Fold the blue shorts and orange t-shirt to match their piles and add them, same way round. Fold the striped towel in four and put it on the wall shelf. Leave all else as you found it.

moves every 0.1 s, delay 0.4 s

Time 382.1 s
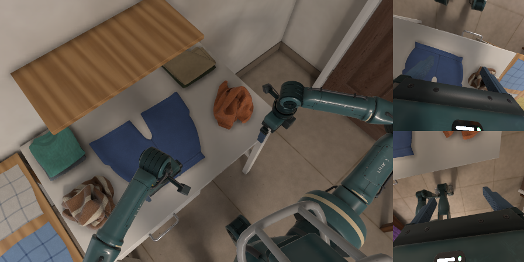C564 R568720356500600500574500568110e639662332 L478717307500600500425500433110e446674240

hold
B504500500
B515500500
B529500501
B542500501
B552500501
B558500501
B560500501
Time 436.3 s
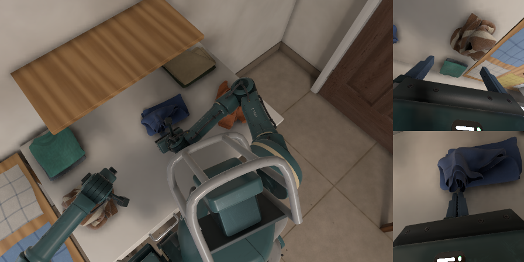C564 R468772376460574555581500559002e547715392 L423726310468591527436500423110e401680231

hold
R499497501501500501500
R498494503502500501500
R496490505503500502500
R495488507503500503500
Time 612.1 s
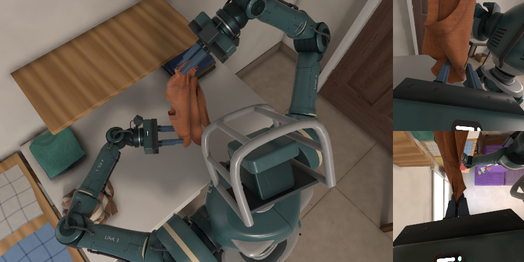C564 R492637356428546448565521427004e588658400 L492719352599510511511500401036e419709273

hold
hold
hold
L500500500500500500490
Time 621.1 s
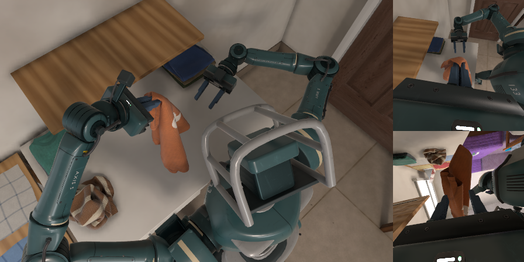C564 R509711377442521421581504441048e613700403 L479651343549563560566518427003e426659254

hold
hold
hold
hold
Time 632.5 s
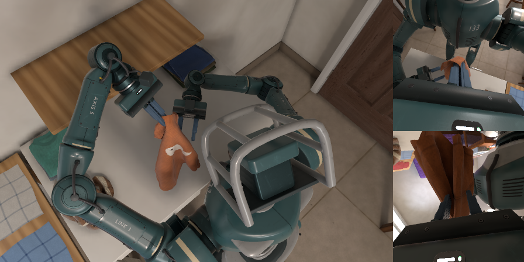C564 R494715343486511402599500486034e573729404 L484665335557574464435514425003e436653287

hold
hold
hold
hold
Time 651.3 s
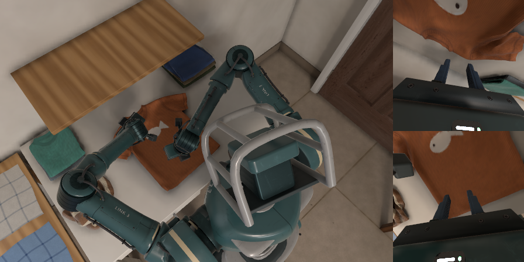C564 R484758344479597515587511548040e532681394 L433757381461579548437515424040e428678295

R500503489500496497500 L502501501498503502500
hold
R500500500
hold
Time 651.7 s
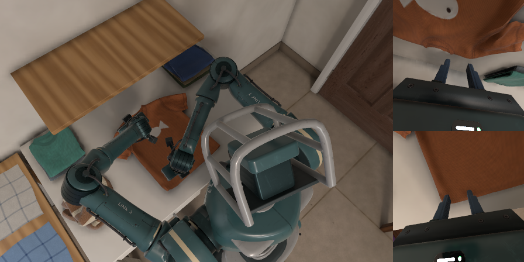C564 R484760330485598516576501565040e522682385 L434758382459579546427502432040e431676298

R500501500500500501500 L499501500
R500504500501500502500 L496504501
R500508500502500502500 L493507502
R500513500503500502500 L490512503e496514500
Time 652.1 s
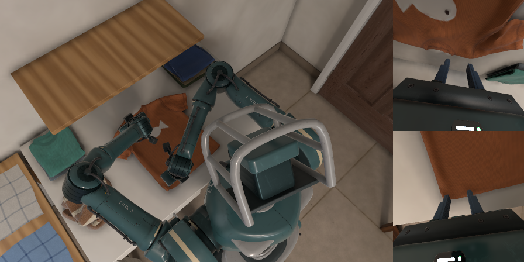C564 R484761328487598515575500567040e521683384 L435758383459579546426500433040e431676298

R499517500503500503500 L489517503e494522499
R499519500502499503500 L489519503e496521501
R500520501 L491519503
R500517500501500501500e495506495 L495516502
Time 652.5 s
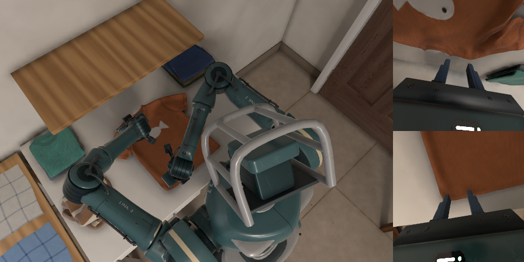C564 R484764328484597518575500567040e520684383 L432761383459579546426500433040e430680298

R500512500 L497512501
R500506500 L498506501
hold
L500500500
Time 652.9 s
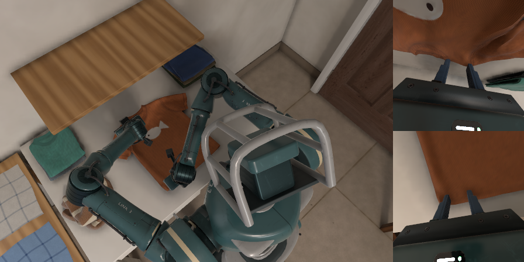C564 R484772328481596520574500567040e518688381 L428769385459579546426500433040e429687299

hold
hold
R500501500 L500501500
R501502500 L500502500
R501503500 L500503500
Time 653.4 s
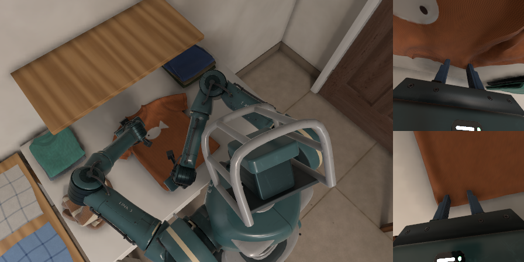C564 R484774328481596520574500567040e517688380 L428771385459579546426500433040e429688299

R500503499 L500503501
R500503499 L500503501
R500503500 L499503500
R501503500 L499504500
L499504500
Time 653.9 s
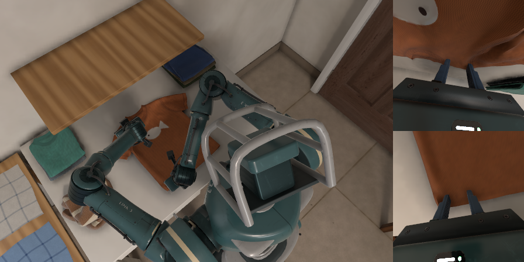C564 R484775328481596520574500567040e517689380 L428772385459579546426500433040e429689300

L500504501
hold
L500504500499500500500
hold
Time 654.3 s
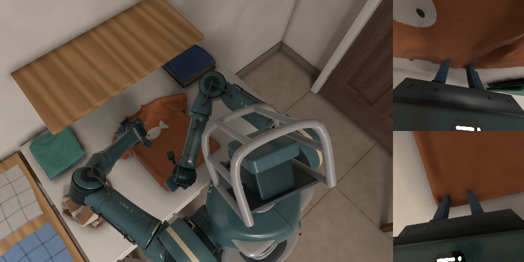C564 R484775328481596521574501567040e517689380 L428773385459579546426500433040e429689300

hold
R500503500500500499496 L500504500500500500496
hold
R501502500
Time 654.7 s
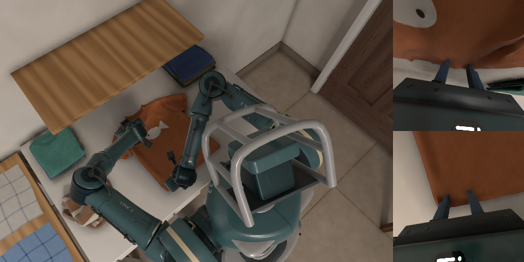C564 R484775328481596521574501567040e517689380 L428773385458579546426500433040e429690300

L500503499499500499500
R500502501499500499496 L500504499499500499497
R500503501 L500504500499500500497
R500503501500500500500
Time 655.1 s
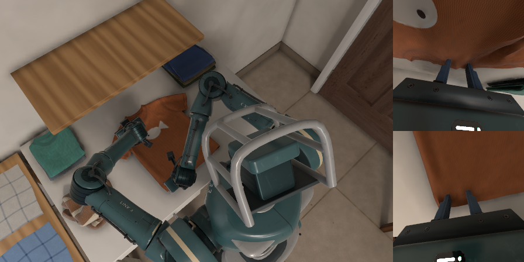C564 R484775328481596521574500567036e517689380 L428773385458578546426500433036e429690300

hold
hold
hold
R500502501
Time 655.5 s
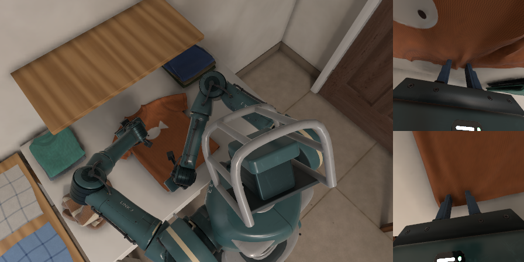C564 R484775328481596520574501567032e517690380 L428773385458578546426500433033e430690300

hold
R500503500
hold
hold
R500502501
hold
R500503501
hold
hold
hold
hold
hold
hold
hold
hold
hold
hold
hold
hold
hold
hold
L499504499
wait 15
L499505499
hold
L499504499
hold
hold
hold
R500502501500500499496 L499504499499500499496
hold
R500503500
hold
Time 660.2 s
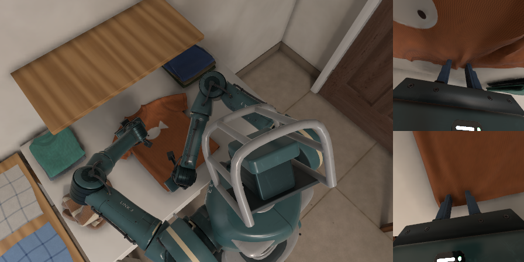C564 R484775328481596520574501567032e517690380 L428773385458578546426500433033e429690300

R500503501500500500497 L500504500500500500496
R500503501500500500497
L500505499
hold
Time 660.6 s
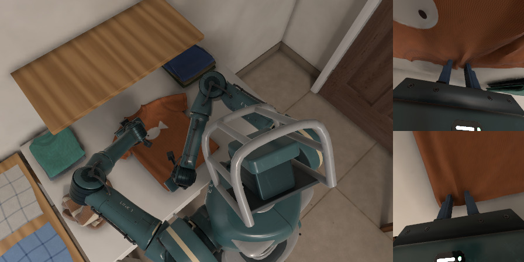C564 R484775328481596520574500567028e517690380 L428773385459579546426500433029e429690300

L500504499
hold
R500502501
hold
R500503501
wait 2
L500505500
hold
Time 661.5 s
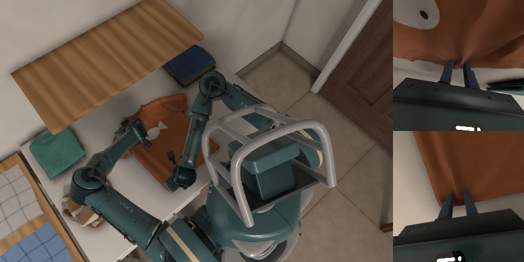C564 R484775328481596520574500567026e517690380 L428773385459578546426500433025e429690300

L500504499
hold
hold
hold
hold
hold
hold
R500502501
hold
R500503501 L500505499
hold
L500504499
hold
hold
hold
hold
hold
hold
L500505500
hold
L500504499
hold
hold
R500502501
hold
R500503501
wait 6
L500505499
hold
hold
L500504499
hold
R500502501500500500495 L500505500499500499496
L500504499
R500503501 L500504499
hold
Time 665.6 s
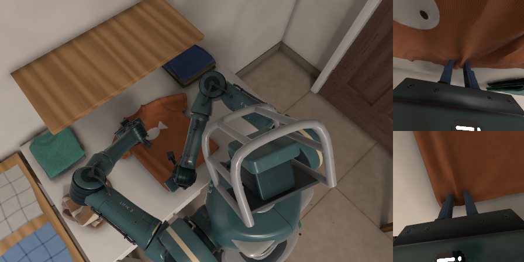C564 R484775328481596520574500567026e517690380 L428773385459578547426500433025e429690300

R500503500500500499497 L500504499499500500496
hold
L500505499
R500502501
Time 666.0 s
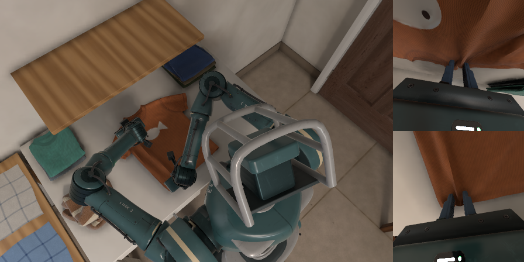C564 R484775328481596520574501567021e517690380 L428773385459578546425500433021e429690300

hold
R500503501 L500504499
hold
hold
hold
hold
hold
L500505499
hold
hold
L500504499
hold
hold
hold
hold
hold
L500505499
hold
hold
L500504499
hold
hold
hold
hold
L500505499
hold
L500504499
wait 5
R500502501 L500505499
hold
R500503501
L500504499
hold
hold
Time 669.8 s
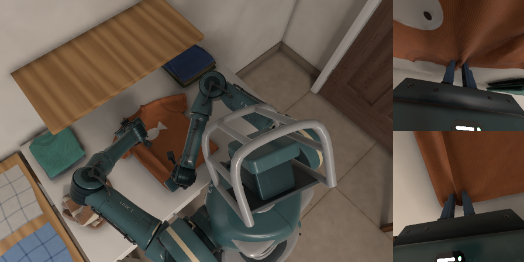C564 R484775328481596520574500567018e517690380 L428773385459578546425500433018e429690300

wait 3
L500505499
hold
hold
L500504499
hold
R500503501500500500495 L500505499499500499496
hold
L499504499
hold
R500502500500500500493 L500504499499499500493
R500503500500500500493 L500504499499499500493
hold
hold
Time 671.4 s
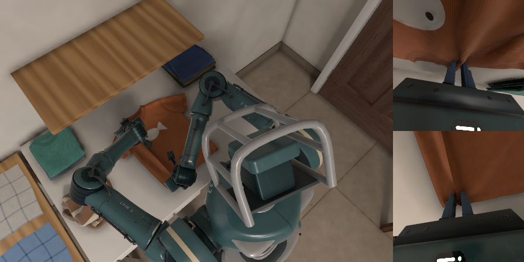C564 R484775328481596520574501567014e517690380 L428773385459579546425500434014e429690300

R500502501500500499500
hold
R500503501
hold
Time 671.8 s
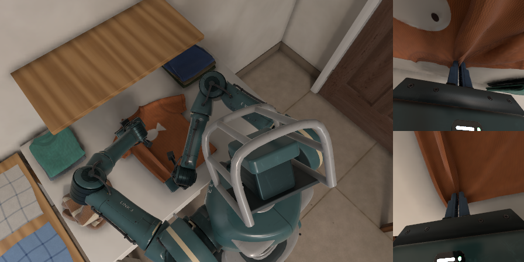C564 R484775328481596520574501567005e517690380 L428773385458579546426500433005e429690300

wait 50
R502499501 L501500502
R504496502 L503496504500500499500
R506491504 L506489507
R507487506501501499500 L508483509502500500500
R509486507503501496500 L511481511504500497500
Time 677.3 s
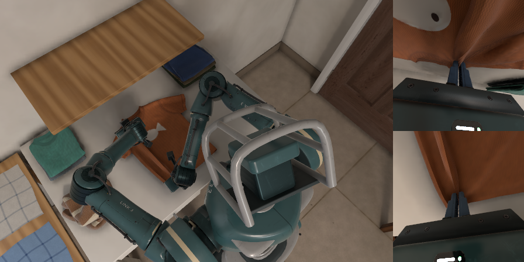C564 R484775328481596520574500567005e517690380 L428773385458579546426500433005e430690300

R510487508506500493500 L512482512507500494500
R510487509508500491500 L512483512509500492500
R511487510509500490500 L513483513510500491500
R511487510509500490500 L513483513510500491500
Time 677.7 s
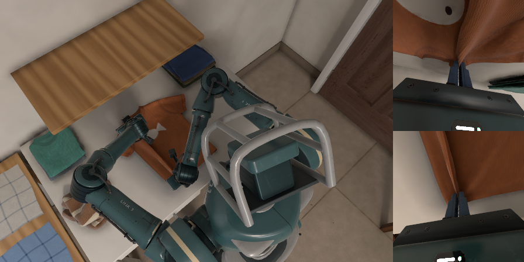C564 R487771330483596522575498567005e519686382 L431768389459578547426502433005e430687301

R510487509509500490500 L513483512509500492500
R509486508508500491500 L513482512509500492500
R510486508508501491500 L512482512509499492500
R510486508508501491500 L512482511509499492500
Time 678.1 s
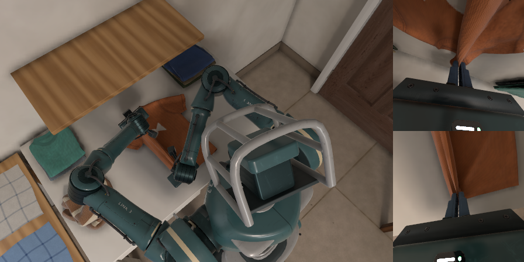C564 R491765334495594533573481566004e518682379 L436760394469576557427520434005e429686298

R510486508508500492500 L512482512509500492500
R510486509508500492500 L512482512508500493500
R509487508507500492500e499490494 L512483511507499494500
R507490506505500493500 L510485509506499495500
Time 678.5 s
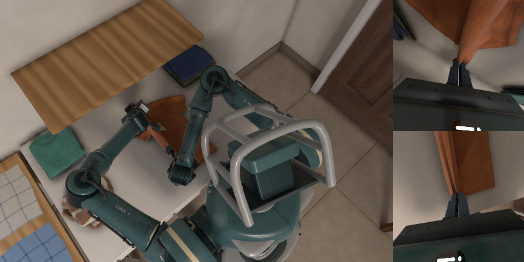C564 R496759338508589544569463562004e516678376 L442752399477571567431537437005e428687297

R506492505504500495500 L507490506505500496500
L503495504503500498500
hold
hold
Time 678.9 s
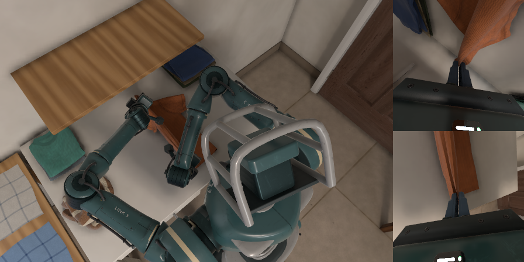C564 R499753341518583553564449558004e516674374 L447744404484565574436551442005e427687296

hold
hold
R500500500
hold
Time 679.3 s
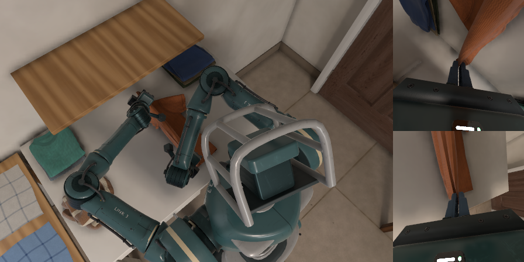C564 R501752342521581555562445556004e516674373 L449742405485563577438554444005e427688296

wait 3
R499503499501500500500 L498503498501500499500
R497505498501500499500 L497506497
R496508496501500498500 L494510495501500498500
R495510494 L493512494501501498500
R494510494501500499500 L492513492502501498500
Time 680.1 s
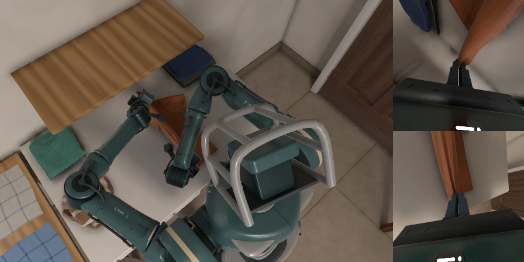C564 R500752342521581555562446556004e516674373 L448742405486563577438555444005e427688296

R493509494502500499500 L491512492502500498500
R493509493 L491511492501500497500
R493509493500500499500 L492511492501500497500e495504489
R493508493500500499500 L491511491502500498500
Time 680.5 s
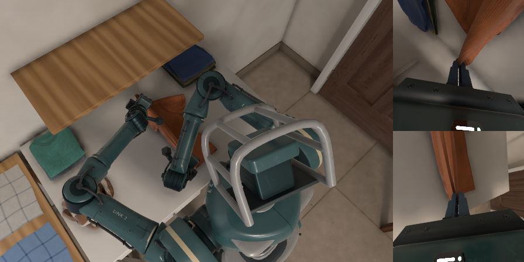C564 R498756340522579557561444555004e513677369 L446747402488562578439557445005e424692292

R493507493 L491511491501501498500
R492507493 L490511491501501498500
R492508493 L490511492501501498500
R492508493500500500500 L490511492
